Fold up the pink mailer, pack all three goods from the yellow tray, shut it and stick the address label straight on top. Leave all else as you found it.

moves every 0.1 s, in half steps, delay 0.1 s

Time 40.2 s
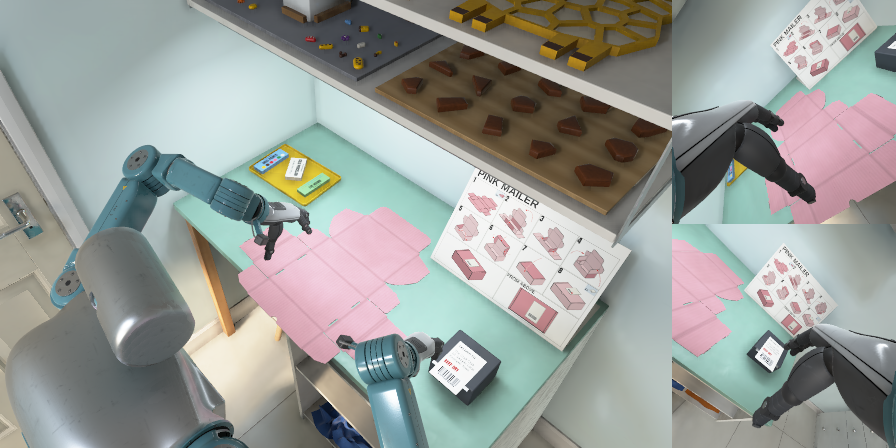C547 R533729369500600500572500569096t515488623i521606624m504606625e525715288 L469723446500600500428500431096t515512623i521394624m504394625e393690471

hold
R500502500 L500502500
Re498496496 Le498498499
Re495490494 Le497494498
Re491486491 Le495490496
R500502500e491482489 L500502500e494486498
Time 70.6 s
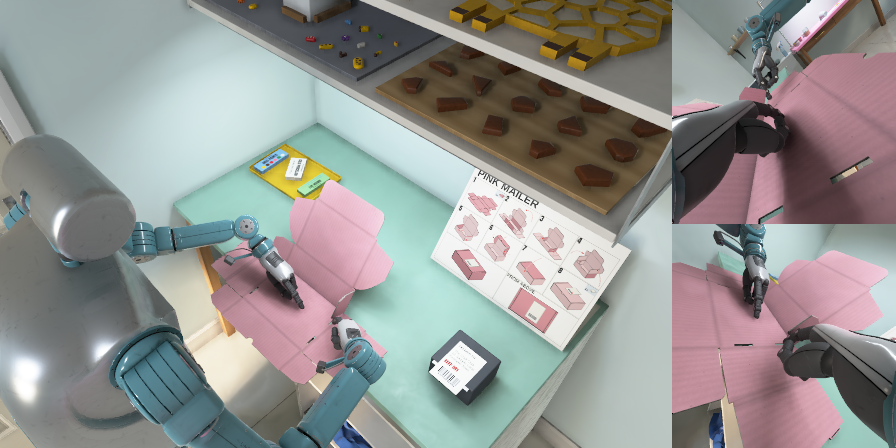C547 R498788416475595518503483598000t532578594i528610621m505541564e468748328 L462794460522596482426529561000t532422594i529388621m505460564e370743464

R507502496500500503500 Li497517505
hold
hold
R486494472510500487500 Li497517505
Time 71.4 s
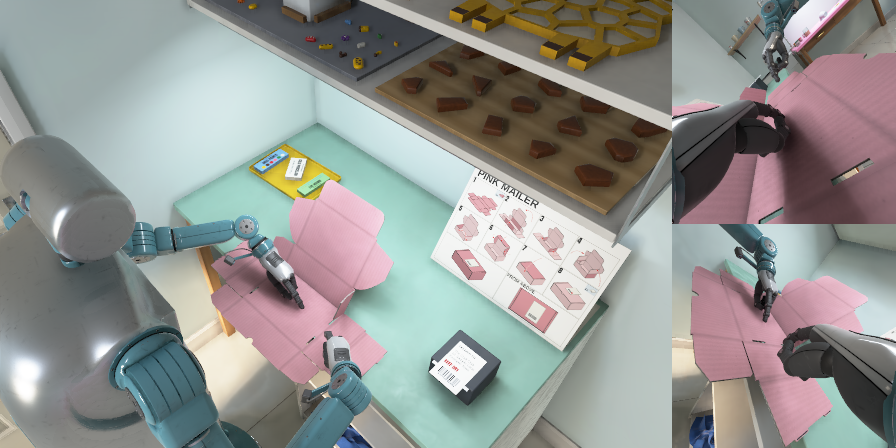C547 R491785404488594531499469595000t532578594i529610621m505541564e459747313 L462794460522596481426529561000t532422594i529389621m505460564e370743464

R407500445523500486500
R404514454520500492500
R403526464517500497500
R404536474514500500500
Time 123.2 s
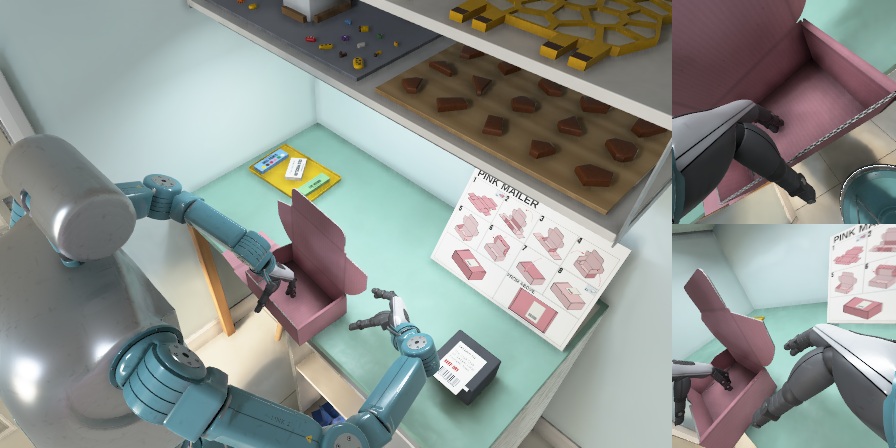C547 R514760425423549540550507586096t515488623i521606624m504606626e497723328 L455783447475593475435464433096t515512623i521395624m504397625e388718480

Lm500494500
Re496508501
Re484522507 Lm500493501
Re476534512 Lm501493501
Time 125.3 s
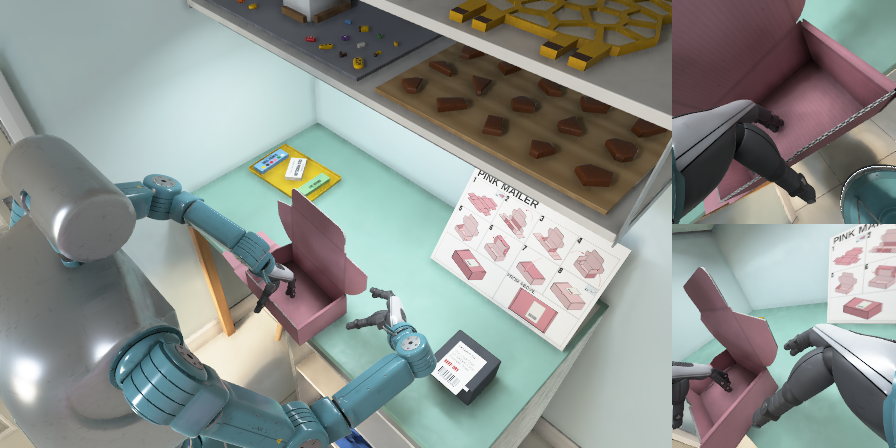C547 R511760426424550543552507585096t515488623i521606624m504606626e478743343 L455783447475594475435465433096t515512623i521395624m504396626e388718480

R424502494500524500500 Lm501485497
R420502486500528497500
R418502494500528497500 Lm501484497
R421502516500526494500e417518467
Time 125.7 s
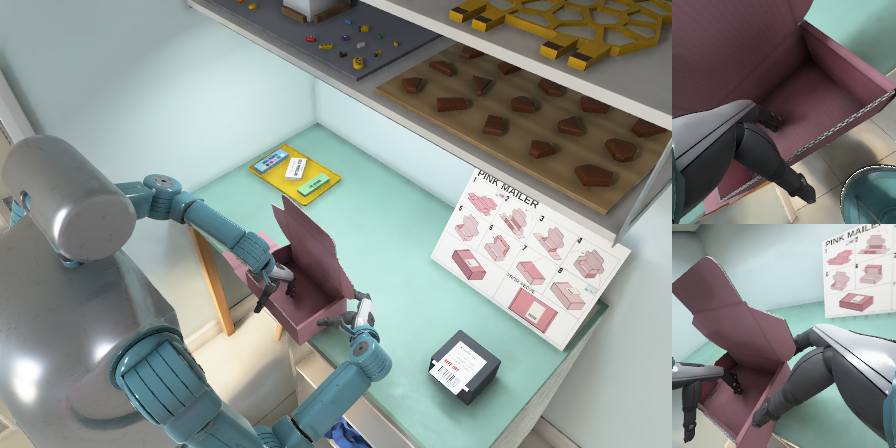C547 R495760426434551555567506574096t515488623i521607624m504606626e459752334 L455783447475594475435465433096t515512623i521395624m504395625e388718480

R427502540499520490500e445508478 Lm501484497
R444504563499516487500i503496502e476504504
R467504575497512486500e500502525 Lm502484497
R491502568497506489500i504495502e522500534
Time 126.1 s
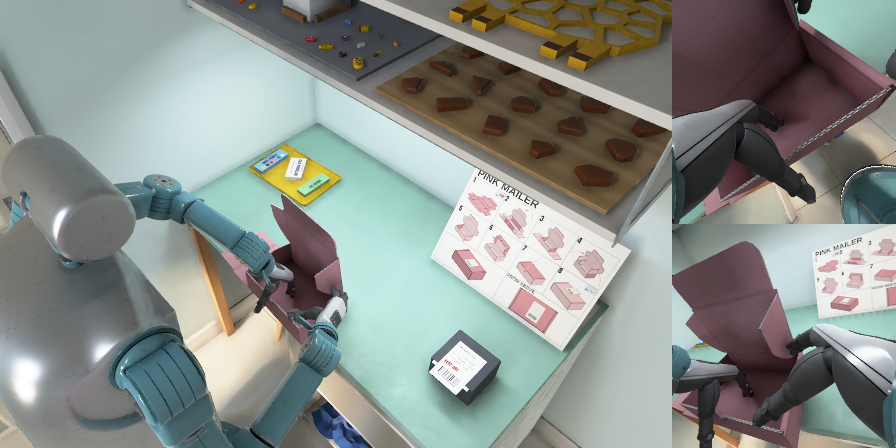C547 R482761432450556566580502560096t515488623i519609623m504606626e445755330 L455783447475594475435465433096t515512623i521395624m503392625e388718480

R514502557496504490500e538496533
R526504544496504493500e545494526 Lm502487498
R525504534497502494500e542492517 Lm502488498
R517502520i500502500
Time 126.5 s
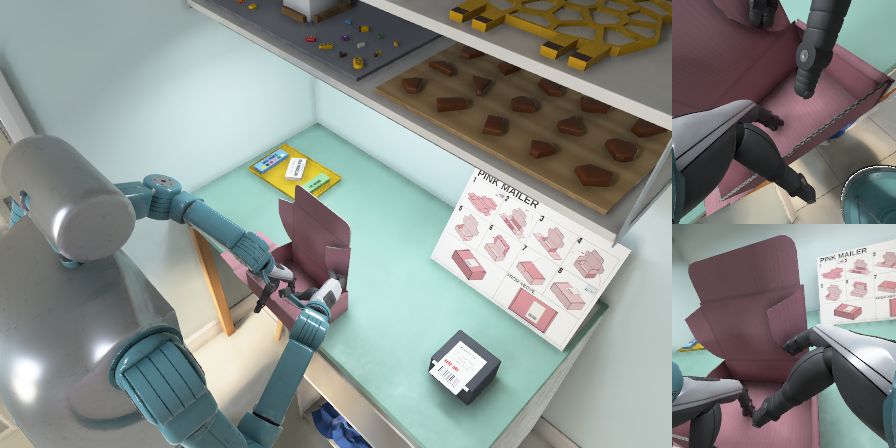C547 R483761444457561567583497556096t515488623i522603625m504606626e451754336 L455783447476594476435465433096t515512623i521395624m504392625e388719480

Ri499502499 Lm502490499
Ri499503499m500503499 Lm502492499
hold
Ri499504499 Lm502493499
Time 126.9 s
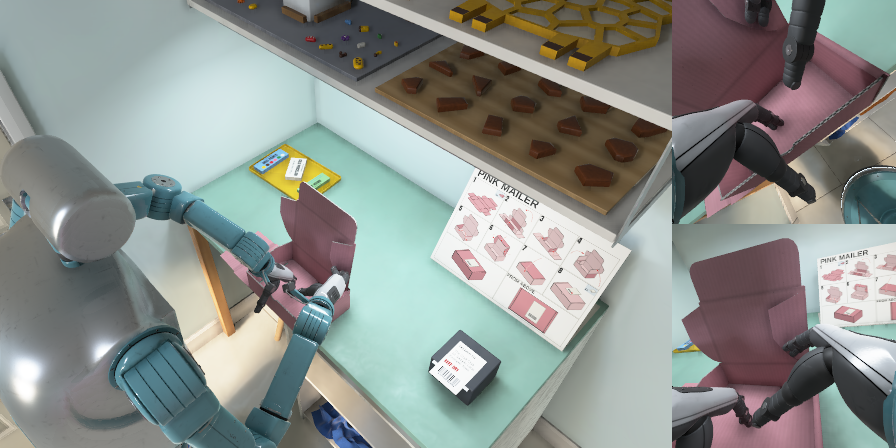C547 R484761446458562567583496556096t515488623i522602625m504604626e455753337 L455783447476594476435466433096t515512623i521395624m504389625e388718480

R499502496501498501500m501504499 Lm502494500
R486500474503496506500i499503499 Lm502495500
R478500452503494509500
R482500439503492511500i500504499m500499500 Lm502495500
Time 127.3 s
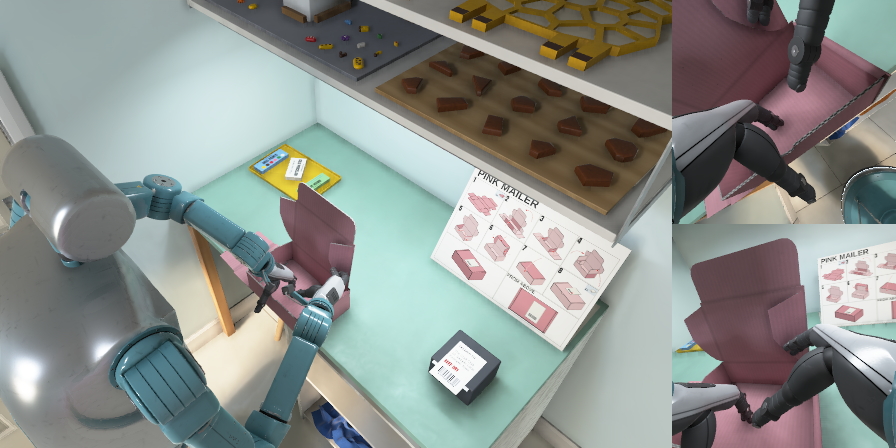C547 R483761444456560567582497557096t515488623i521604625m504608625e454753335 L455783447476594476435466433096t515512623i521395624m504391625e388718480

R495500438504490513500 Lm501496500
R512502446503488511500 L497518497
R526500458503488509500i501500500 Lm501497500
R534500469501488507500
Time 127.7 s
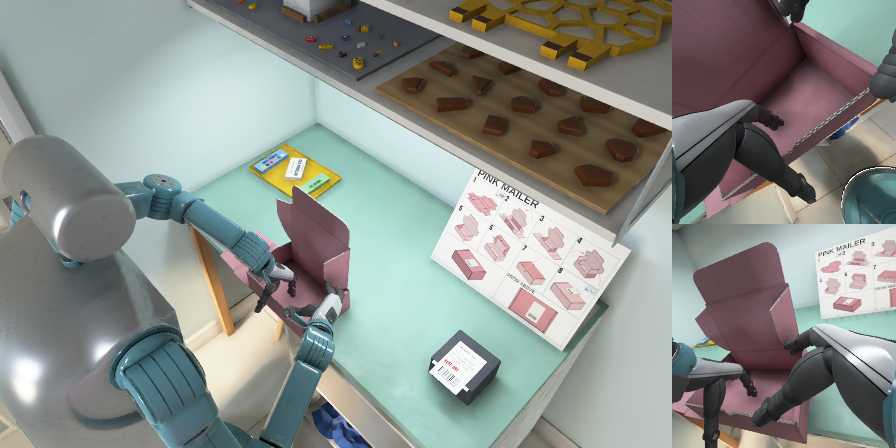C547 R481761431448555565579502562096t515488623i521606624m505607625e457751321 L455783447476594476435466433096t515512623i521395624m504391625e388718480

R534500478501490507500 Lm502497500
R521500487i500501500
R509500497 Lm501498501
hold
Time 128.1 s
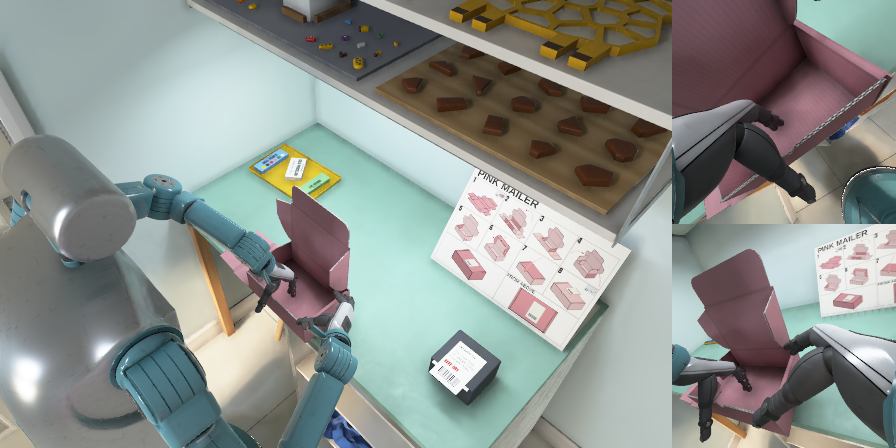C547 R487760426441552562574505567096t515488623i522605625m505607625e464747316 L456783448476594476435466433096t515512623i521395624m504392624e388718480

hold
Lm501499501
hold
R501502501
Lm501499502
hold
Lm501500502
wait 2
L494494497497502500500
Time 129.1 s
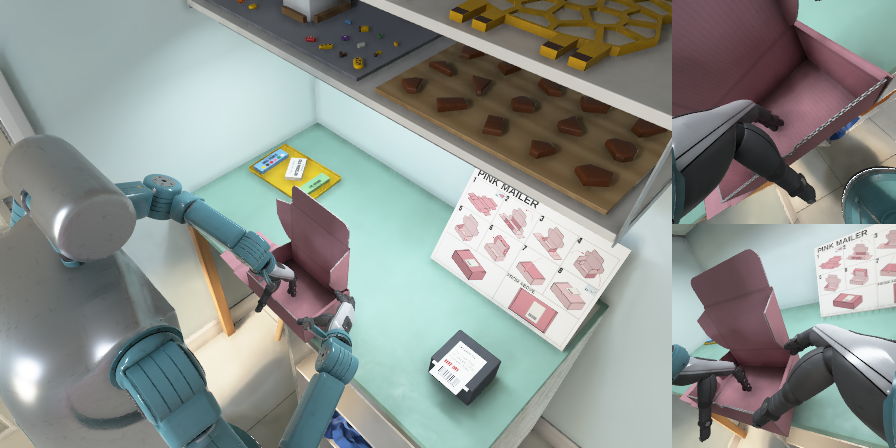C547 R487760426441552562574505567096t515488623i522606624m505607625e464747316 L456783448476594476434466433096t515512623i521395624m504393626e388718480

L494462500504504493500
L500428511514508483500m500502500e491466525
L498410518520512478500m499502499e486456534
R494496489494496494500 L486426537517526478500e456458546
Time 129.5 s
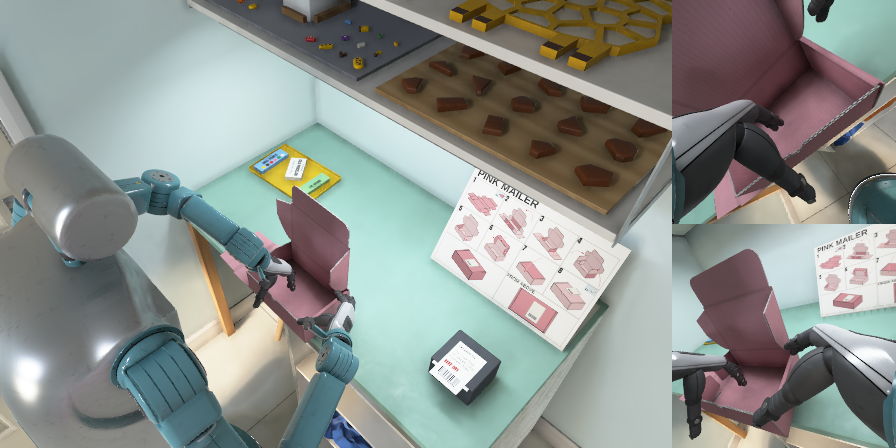C547 R487760426441552562574505567096t515488623i522606624m505607625e464747316 L455775449482597482430475433096t515512623i521395624m505392627e387715483

R486490474486492486500 L470456558513544479500e417462556
R478484469479490479500 L460480570510554482500e391462554
R473484470473490476500 L457490573506554483500e382462543
R480490480480494483500 L468494553503538489500
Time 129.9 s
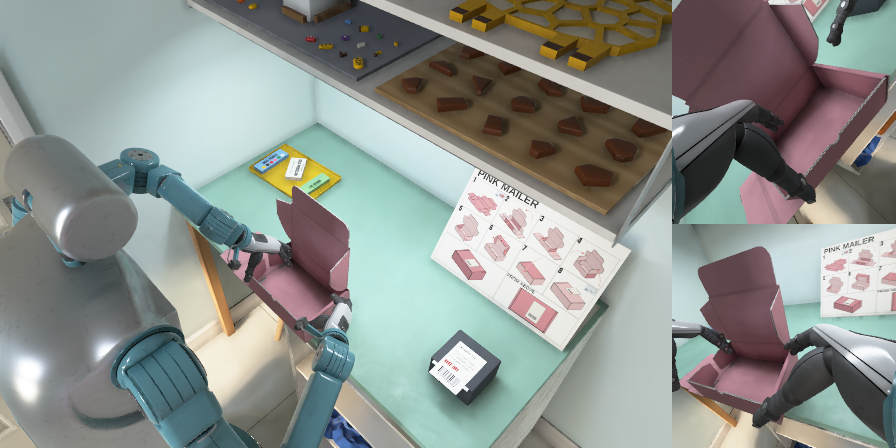C547 R484759421444562554571504570096t515488623i521606624m505607625e466744313 L450764460495600496411494454096t515512623i521395624m504394626e371707494

R493496493 L486500522501518496500
R499500499499498499500
hold
R500500500
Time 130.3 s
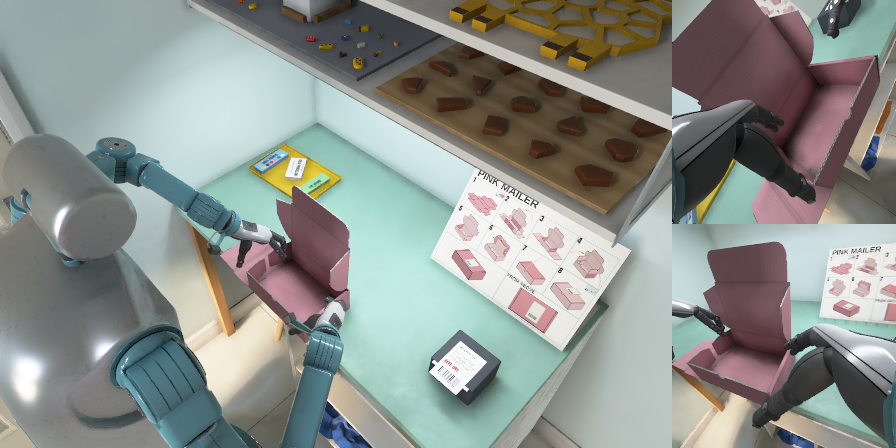C547 R482758418448571547570505571096t515488623i521606624m505607625e468743312 L447763467500600498404500471096t515512623i521395624m504394626e360703497

hold
L500500500
hold
hold
Le499508499
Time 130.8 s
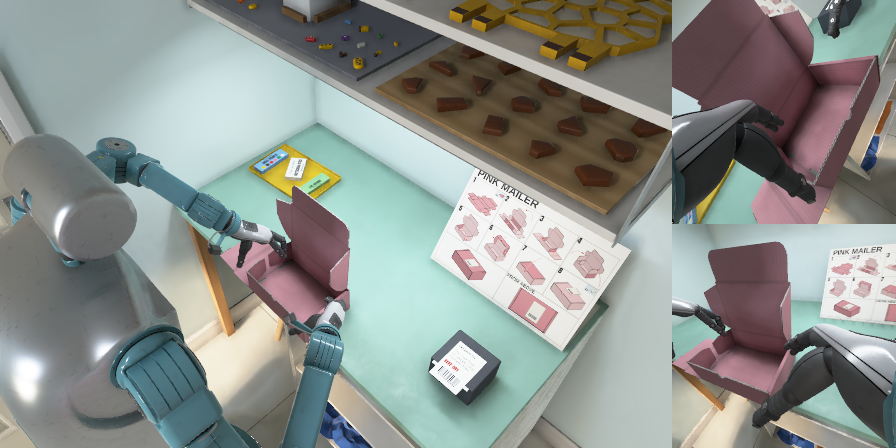C547 R482758418447571547570504572096t515488623i521606624m505607625e468743312 L447763467500600498404499471096t515512623i521395624m504394626e360703497

Le490532490
Le485554481
Le483564474
Le486566469
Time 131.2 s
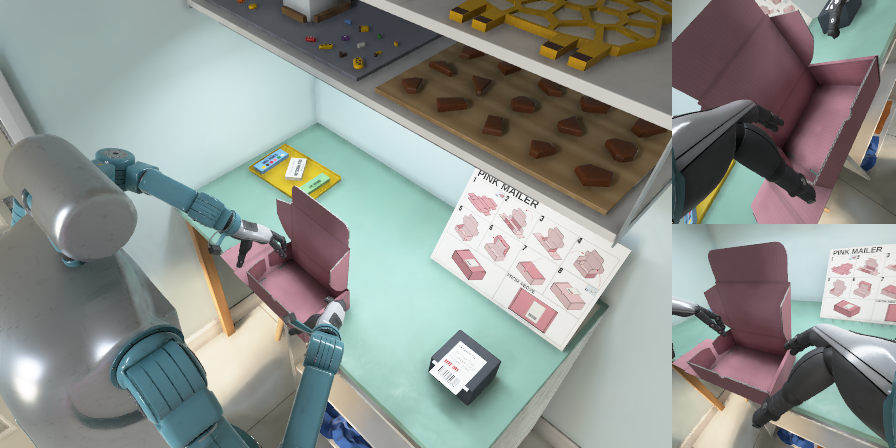C547 R482758418447571547570504572096t515488623i521606624m505607625e468743312 L447763467500600498404499471096t515512623i521395624m504394626e358709495

L501500499e488566465
Le490566459
Le492564455
Le495564449
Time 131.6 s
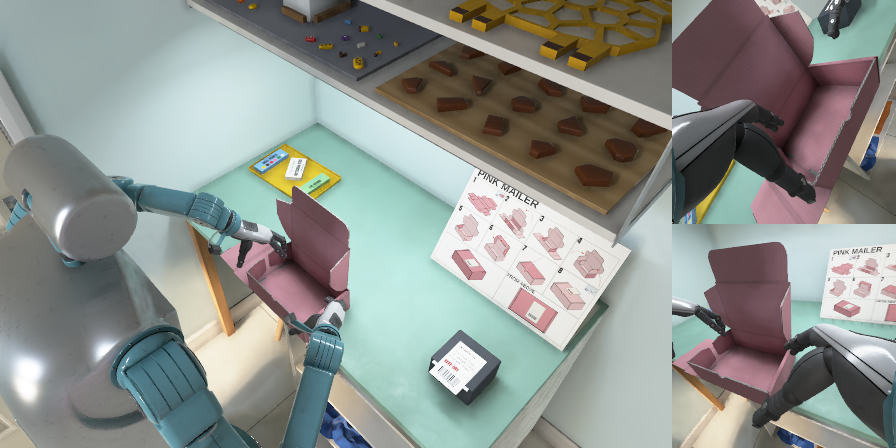C547 R482758418448571547570504572096t515488623i521606624m505607625e468743312 L447763467500600498404499471096t515512623i521395624m504394626e356723488

Le501564443
Le503562438
L500500500e508558434
Le513554428
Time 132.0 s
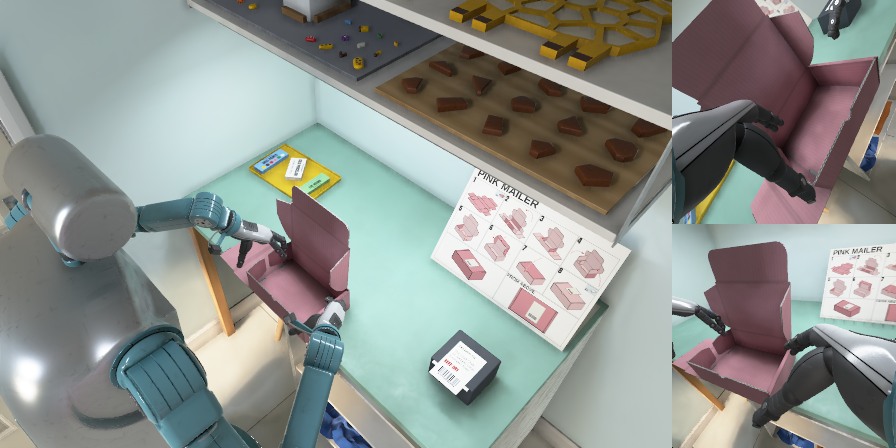C547 R482758418447571546570504572096t515488623i521606624m505607625e468743312 L447763467500600498404499471096t515512623i521395624m504394626e355737476

Le515546429
hold
Le504510484
hold
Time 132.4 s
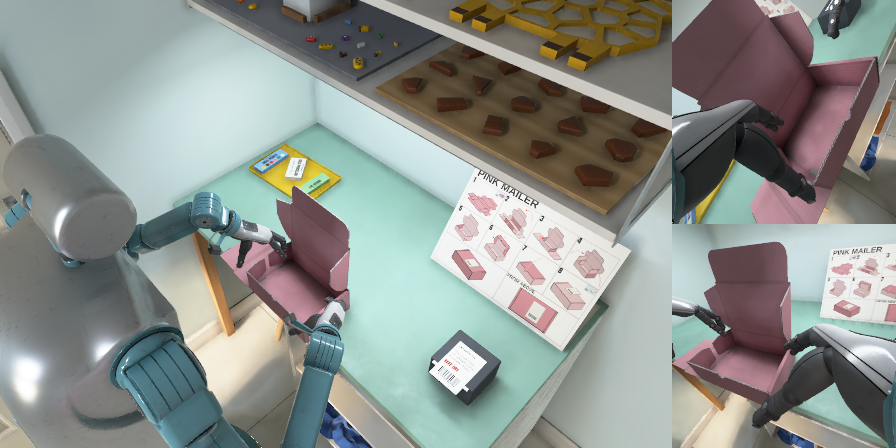C547 R482758418447571547570504572096t515488623i521606624m505607625e468743312 L447763467500600498404499471096t515512623i521395624m504394626e358745463

L500500500
hold
R494498503493500496500 L489502514501510496500
R483496508480498486500 L467508544503532489500
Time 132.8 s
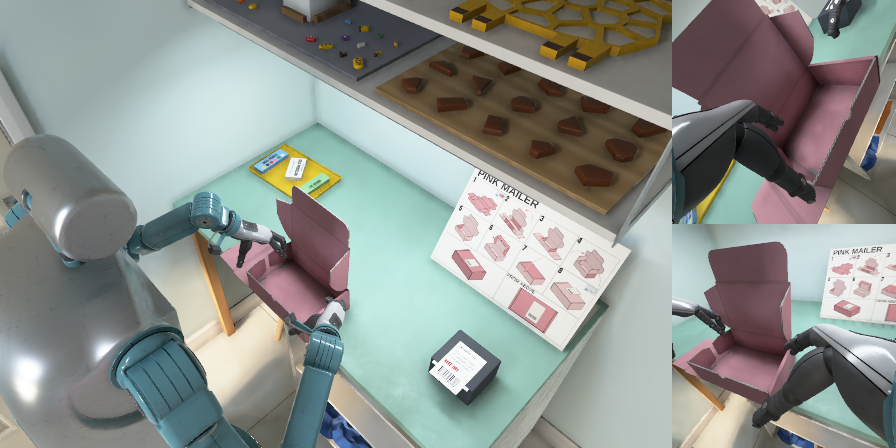C547 R482758418448572546570505572096t515488623i521606624m505607625e468743312 L446763467500600498404500471096t515512623i521395624m504394626e358746463

R473496518472496477500 L447518563504542479500
R470496527468498476500 L434534564503540472500
R470498529468500476500 L429548556502530467500
R470498532468500476500 L426558547500522466500
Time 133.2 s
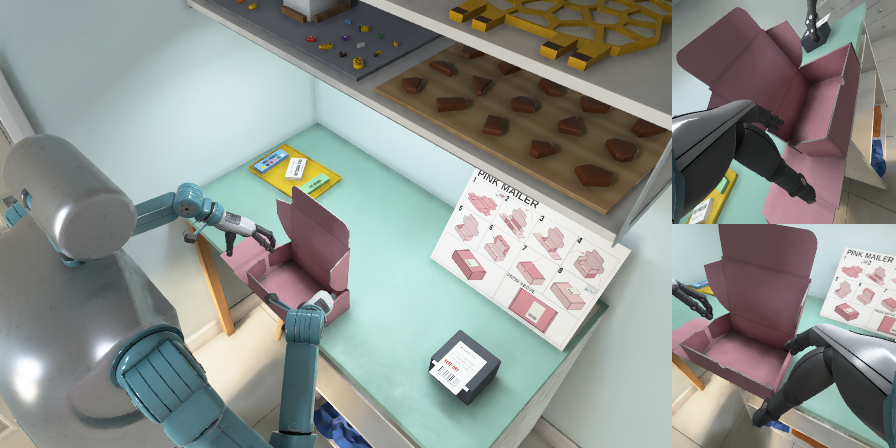C547 R477758422460587529570509571096t515488623i521606624m504607625e472744321 L435768479516599499401516499096t515512623i521394624m504394626e338741469

R471500534466498477500 L425558535500512466500e401468479
R473504532469498480500 L425554518502502465500e414478461
R471508531469498483500 L426550499502494462500e427496434
R466518534468498487500 L422546481503482460500e439524381
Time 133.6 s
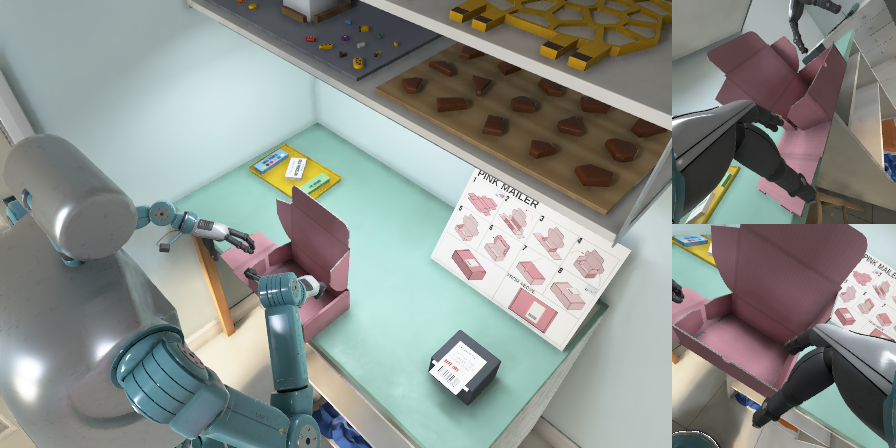C547 R471759428474596507571514569096t515488623i521606624m504607625e475745341 L420780485541591498409541506096t515512623i521394624m504394626e316734465

R460528536466496494500 L417546467503474458500
R459536535469496503500e495482575 L410546460503470458500
R463540531473496510500e508474559 L413544457503468458500
R473536524479498510500e511476543 L428538461505472462500
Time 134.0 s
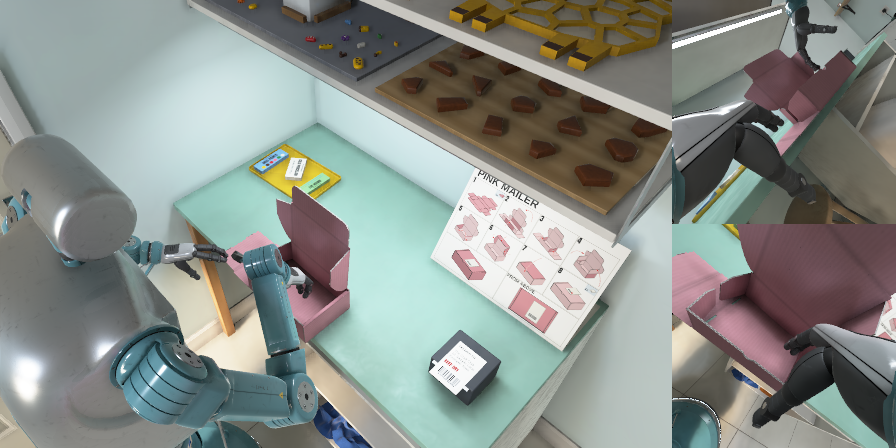C547 R463765434477596483570528566096t515488623i521606624m504607625e474742360 L402789479566575510426566491096t515512623i521394624m504394626e308741431

R480528517486498508500e510480530 L449528468505480470500
R489514508493498504500e506488514 L475514480503490483500
R497504503e503496503
hold
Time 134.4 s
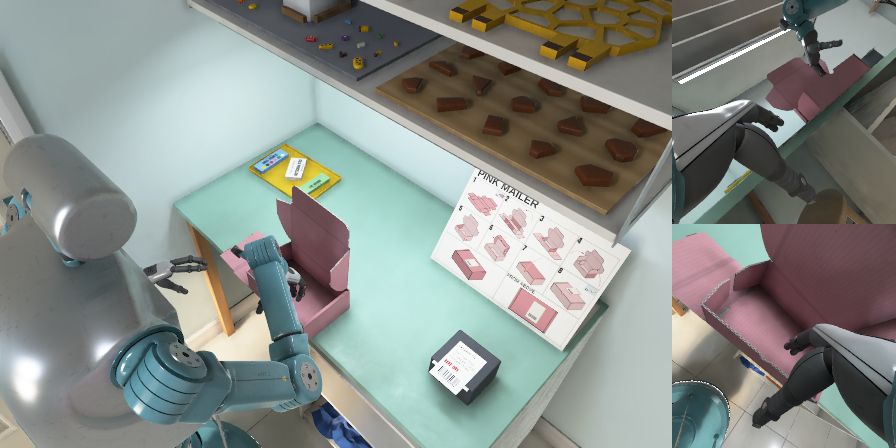C547 R459770437473593474567538563096t515488623i521606624m504607625e476738367 L393794474576562521440579484096t515512623i521394624m504394626e316745411

hold
hold
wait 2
R499500499
hold
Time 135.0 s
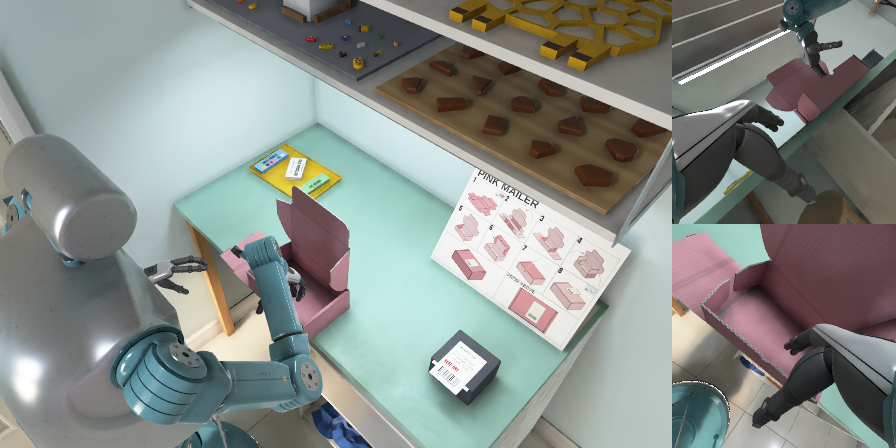C547 R460770437473593474567538564096t515488623i521606624m504607625e476738367 L393794474576562521440579484096t515512623i521394624m504394626e316745410

hold
hold
R479514510e501494510
R456530521e503488523
R447536526501502501500e501486530
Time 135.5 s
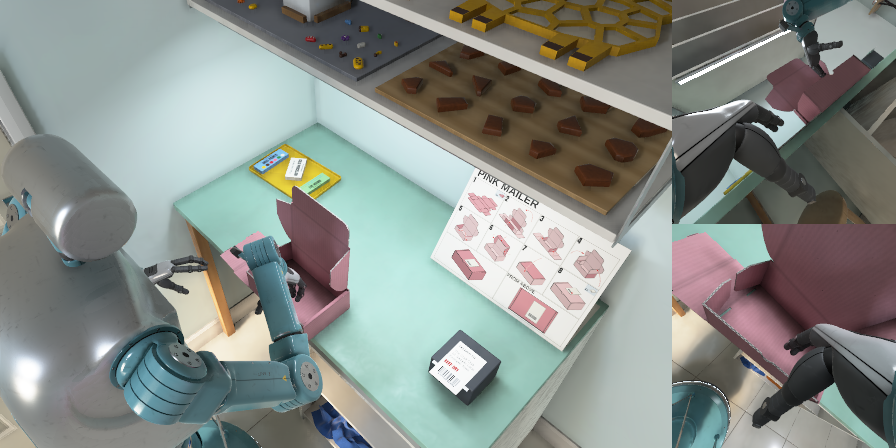C547 R458771438473593474567538564096t515488623i521606624m504607625e476738367 L393794474576562521440579484096t515512623i521394624m504394626e316745410

R450536524e497486528
R459524510e493494518
R469512497
R475506488
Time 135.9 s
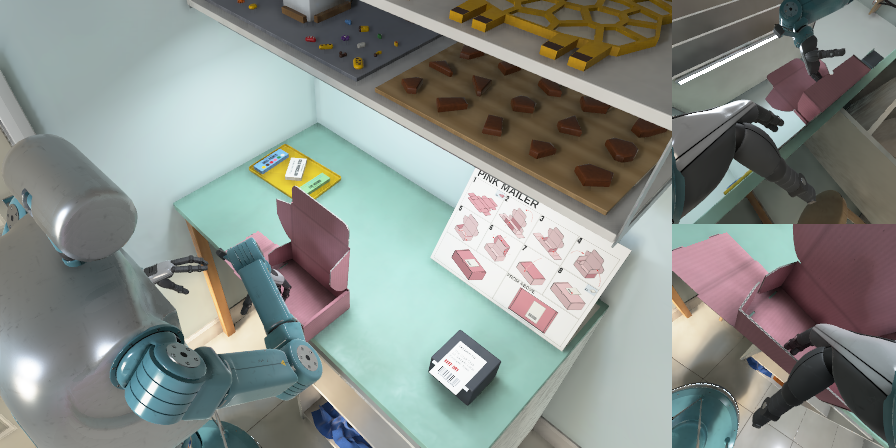C547 R447778442472593474568538563096t515488623i521606624m504607625e475735373 L393794474576562521440579484096t515512623i521394624m504394626e316745410

R479502484500500500500
R482500481
R483502483
R489502489
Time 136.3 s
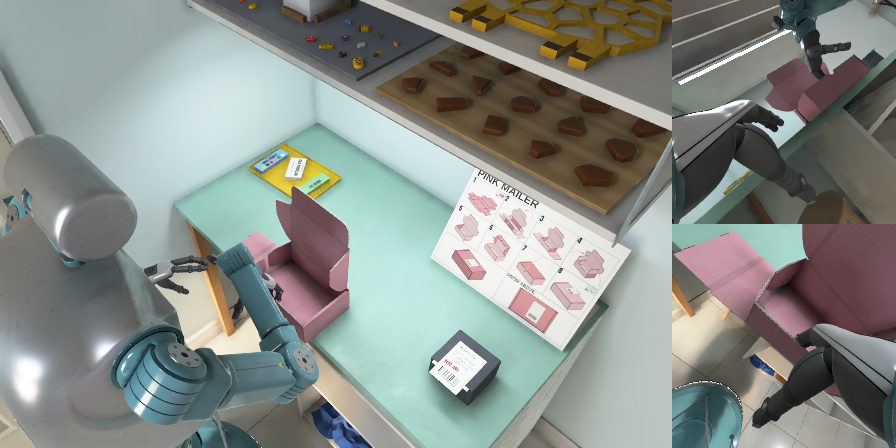C547 R443779439472593475568538563096t515488623i521606624m504607625e474737371 L393794474576562521440579484096t515512623i521394624m504394626e316745410

R496500496
hold
hold
R520500495497498497500
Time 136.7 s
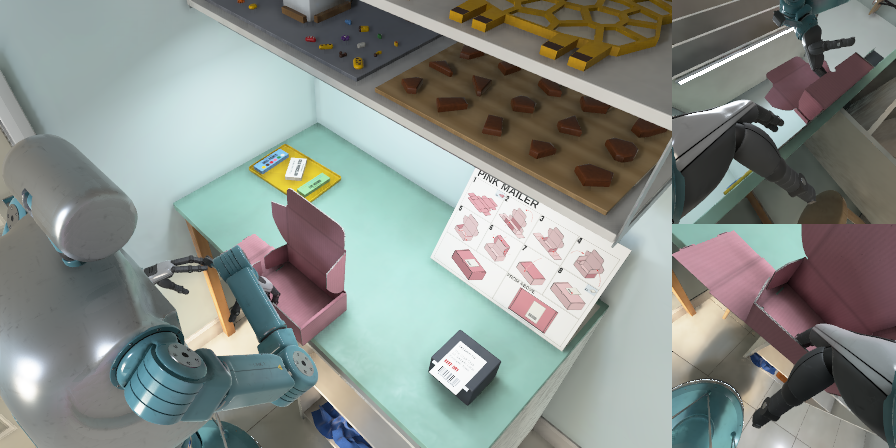C547 R441779437472593474568538563096t515488623i521606624m504607625e473738371 L393794474576562521440579484096t515512623i521394624m504394626e316745410

R543502489494496494500
R554502486493496493500
R555502485493496493500
R554502484493496493500
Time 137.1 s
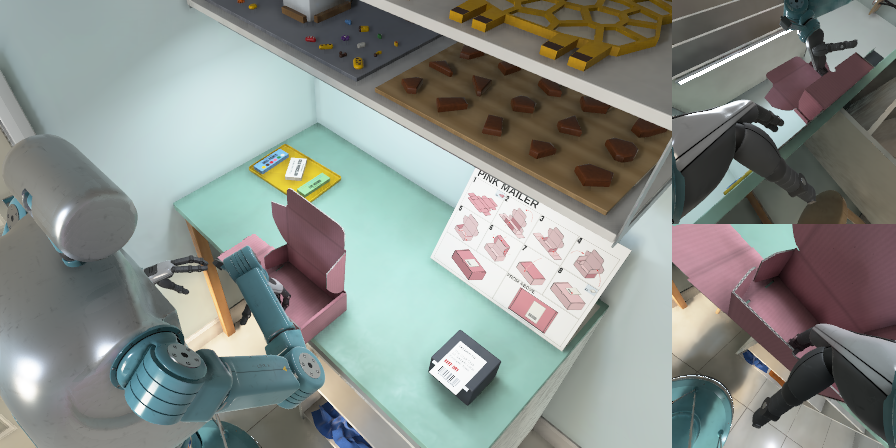C547 R450779435477593470568537563096t515488623i521606624m504607625e477736369 L393794474576562521440579484096t515512623i521394624m504394626e316745410

R552502485492496494500
R554502486492496494500
R555504485493496493500e528482486
R552502485493496493500
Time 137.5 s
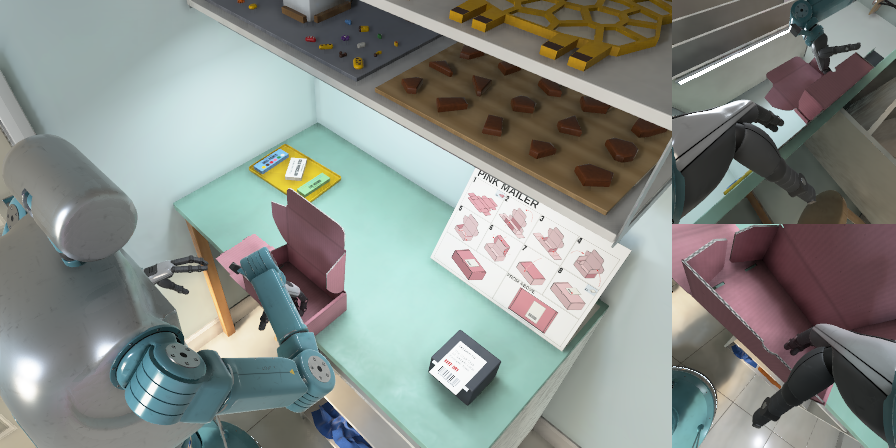C547 R462780431482592464568538563096t515488623i521606624m504607625e482734366 L393794474576562521440579484096t515512623i521394624m504394626e316745410

R550502485493496493500
R541510488
R530516490497498497500
R516524493
